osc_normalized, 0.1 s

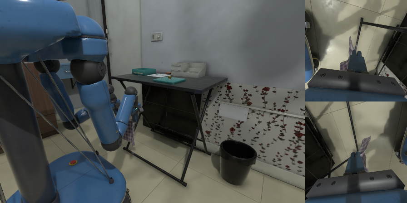R 465 -35 484, 25 12 -96, -97 1 -25, 2. L 465 170 463, 24 -3 -97, 97 1 24, 2. Base. Camera -178 -717 922, 73 60 -31, 64 -77 0

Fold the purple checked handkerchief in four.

[0.001, 0.000, 0.055, 0.000, 0.000, 0.000, 1.00, 0.001, 0.000, 0.055, 0.000, 0.000, 0.000, 0.93, 0.000, 0.000, 0.000]
